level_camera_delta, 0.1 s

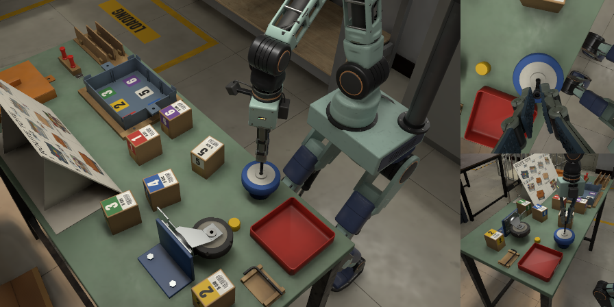R 84 870 778, 0 100 -3, 22 3 98, 12. Base. Camera 1025, 1 75 66, 100 -1 0

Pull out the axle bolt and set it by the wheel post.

R499506500500500500488 B500500500
